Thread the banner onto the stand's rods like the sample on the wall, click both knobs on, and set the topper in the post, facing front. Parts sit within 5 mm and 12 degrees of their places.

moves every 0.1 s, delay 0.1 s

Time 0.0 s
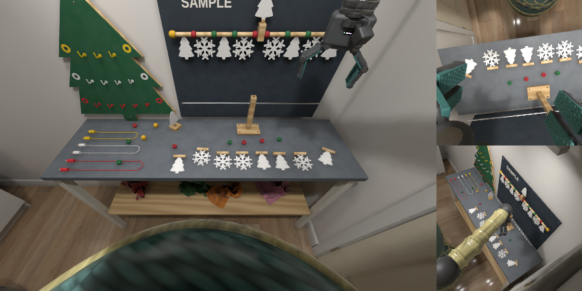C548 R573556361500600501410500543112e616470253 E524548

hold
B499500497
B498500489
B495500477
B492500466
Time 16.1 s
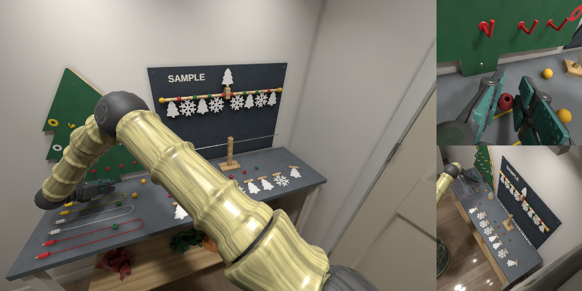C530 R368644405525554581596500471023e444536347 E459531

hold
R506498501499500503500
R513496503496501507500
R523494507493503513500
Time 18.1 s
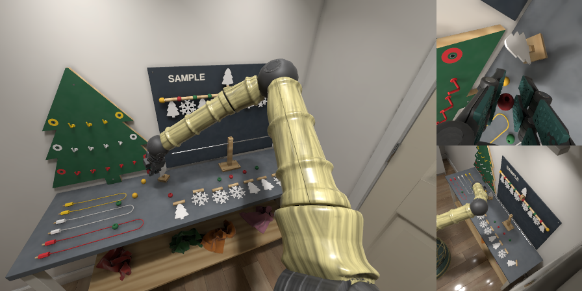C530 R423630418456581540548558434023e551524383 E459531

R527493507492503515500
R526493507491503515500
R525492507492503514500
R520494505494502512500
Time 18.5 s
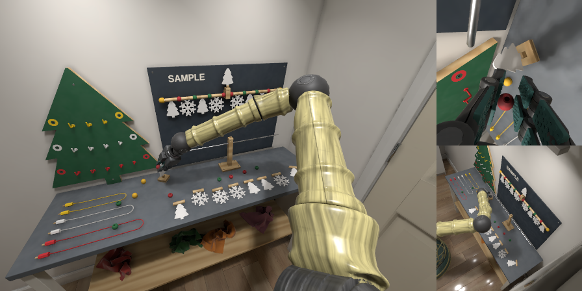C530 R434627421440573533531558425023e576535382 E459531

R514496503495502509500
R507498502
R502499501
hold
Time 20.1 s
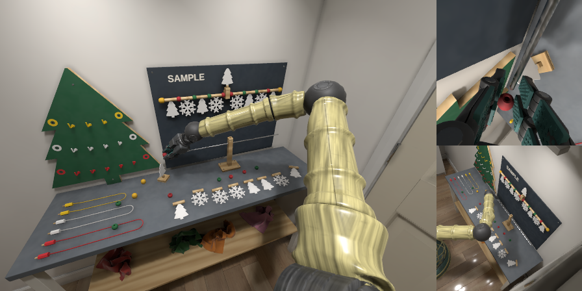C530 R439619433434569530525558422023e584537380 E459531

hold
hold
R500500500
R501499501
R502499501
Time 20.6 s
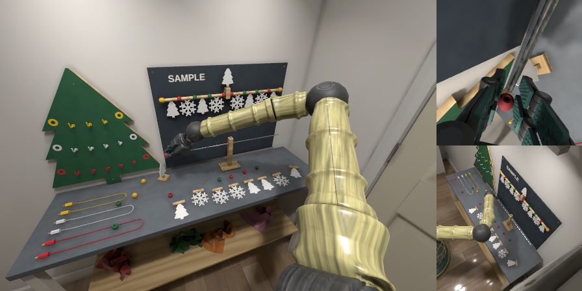C530 R440619433434569530525557422023e585537380 E459531

R502500501
R502500501
R503500501
R504499501
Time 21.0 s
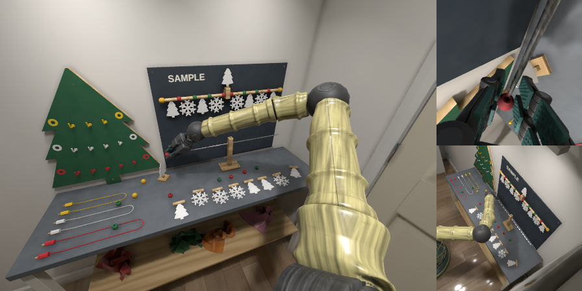C530 R441619434434569530525557422023e586538379 E459531

R504499501
R505499501
R505500502
R505500502e506505499
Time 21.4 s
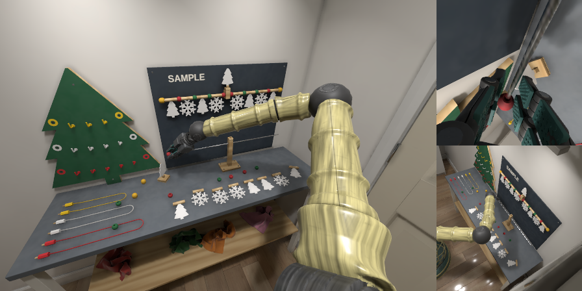C530 R443619434434569530525558422023e588539379 E459531

R505499501e506505499
R505499501e505504499
R504499501e504503499
R504500501
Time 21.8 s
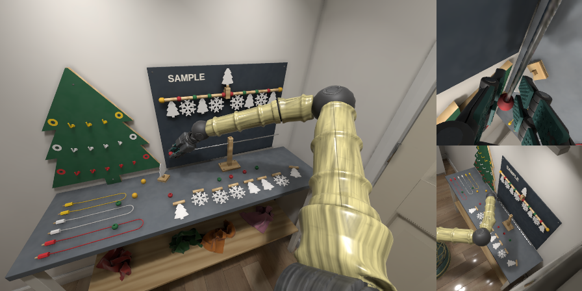C530 R446619435434569530525558422023e590540378 E459531

hold
hold
hold
hold
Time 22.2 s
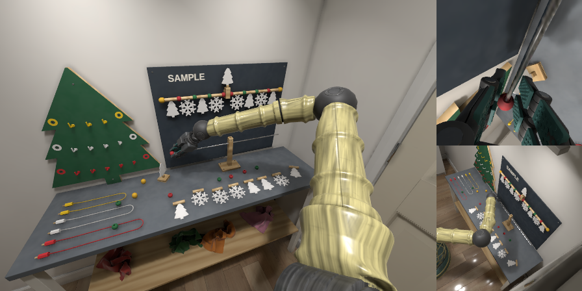C530 R447619435434569530525557422023e591540378 E459531

hold
R500499499
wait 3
R506499501
R512499504
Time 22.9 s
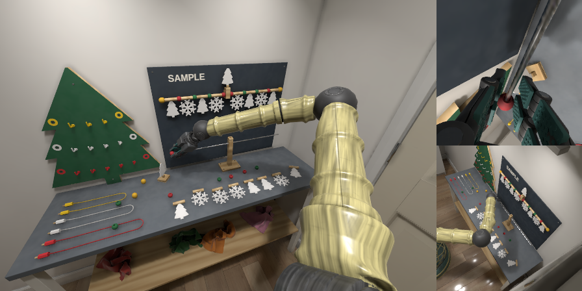C530 R447619435434569530525557422023e592541378 E459531

R515499505
R514499504500500500517
R508499502
hold
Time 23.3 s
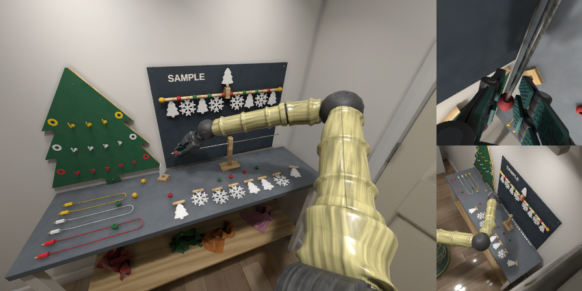C530 R453619437434569530525557422026e597544376 E459531

hold
hold
hold
R501496496
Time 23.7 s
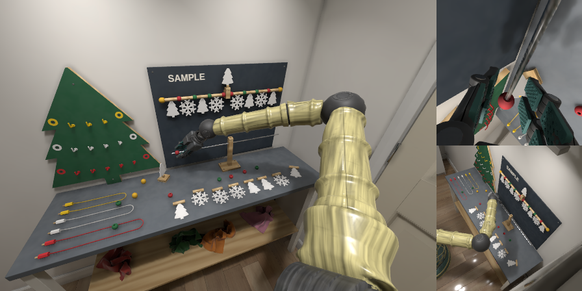C530 R453619437434569530525557422040e597544376 E459531

R502491492
R505487485498500497500
R508487478496501494487e508495494
R513495471492502489500e504491495
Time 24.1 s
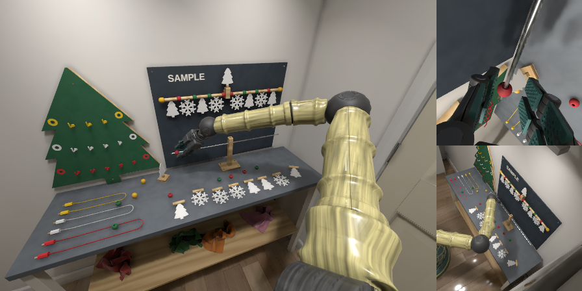C530 R456614431438573528527554420040e600543374 E459531

R519506465487503483500e495485497
R523520464483504477500e484479501
R524532466480504474500e472478506
R525540471479505473500e463480510
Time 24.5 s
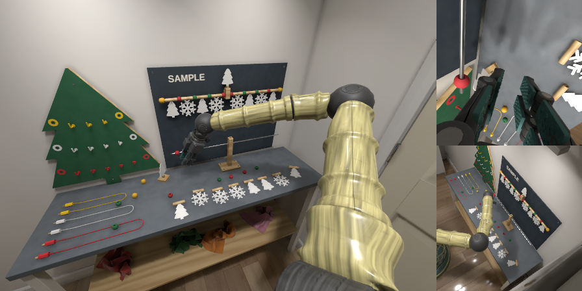C530 R465622417464593511534524409027e595535374 E459531

R526545476480505473500e457485513
R522544482482504476500e456493515
R516541487485503480500e457500516
R510536493489502486500e464504514
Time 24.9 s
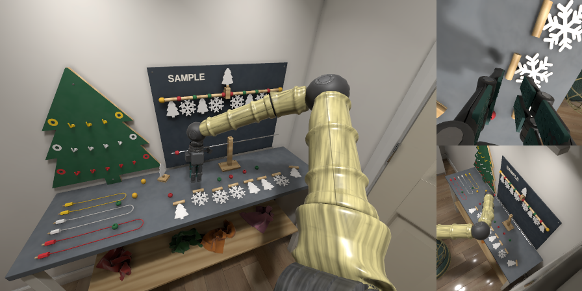C530 R475641408498599486529487405027e578532380 E459531

R504530499493501491500e472507512
R501520501497501495500
R500512501499500498500
R500505500500500499500
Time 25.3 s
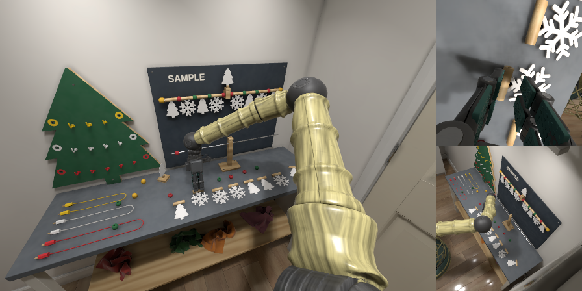C530 R476651408506597479527478406027e569535384 E459531

hold
R499499500500500500500
hold
hold
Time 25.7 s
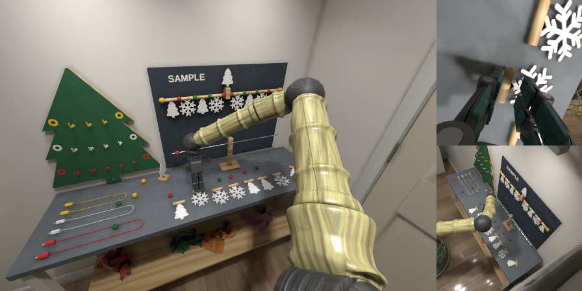C530 R476652409506597478527477406027e569535384 E459531

R499501500
R497502500
R497502500500501500500
R497502500
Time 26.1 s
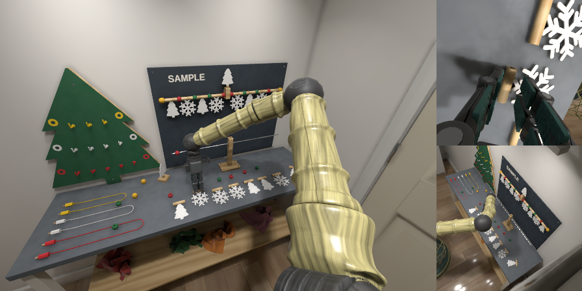C530 R475652409506597478526477406027e568535385 E459531

R499503499
R499504499
R500505500
R500505500
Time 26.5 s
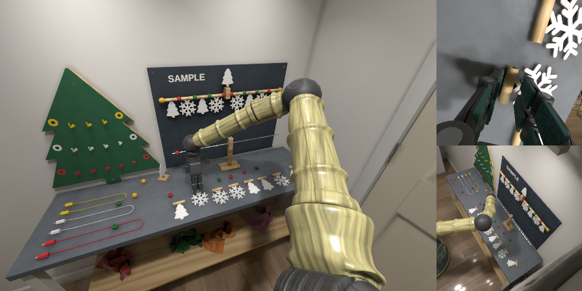C530 R474654409506597478526477406027e567535385 E459531

R500504499
R500504499
R500504500
R499504500
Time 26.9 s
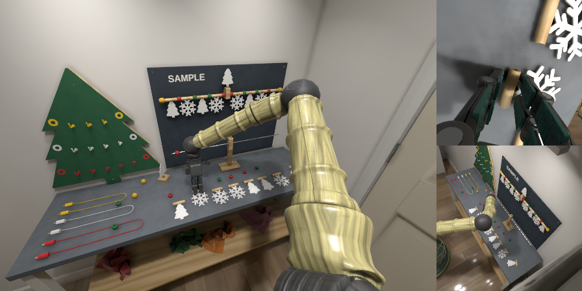C530 R474656409506597478526477406027e566536386 E459531

R500500499
R500499499
hold
hold
hold
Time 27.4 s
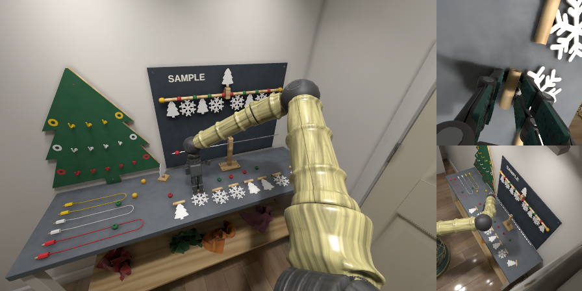C530 R475656409506597478526477406027e566536386 E459531

hold
R499500500500500500483
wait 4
R500498499
R500494499500500500490
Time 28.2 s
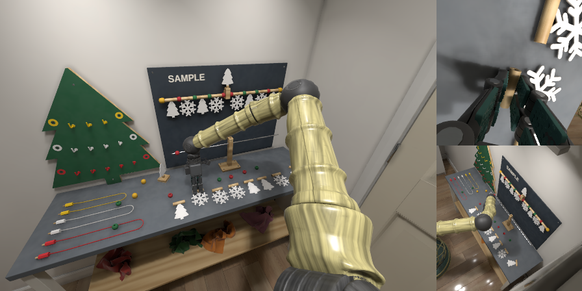C530 R474656409506597478526477406015e566536386 E459531

R500486500
R500478500
R500476499
R499477499
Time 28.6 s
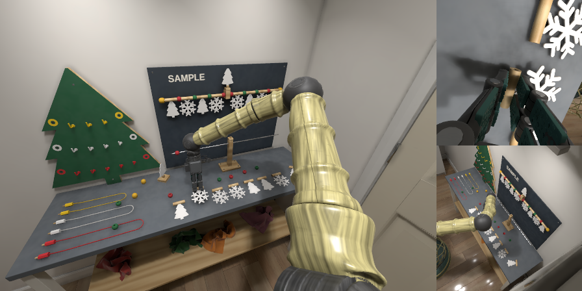C530 R474649409506597478526478406015e568532383 E459531

R500484500e505496497
R499493500e503500499
hold
hold
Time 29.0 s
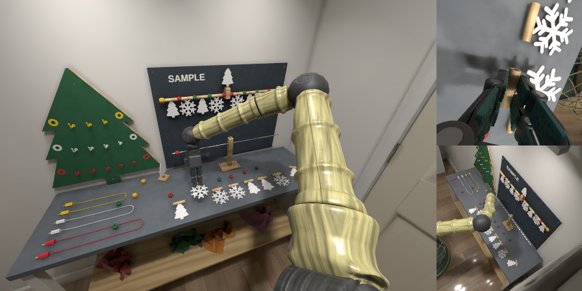C530 R474644409506597478526477406015e569531383 E459531

R495496500503500501500
R489492501507500502500
R480486504512499504500
R470480506518499505500
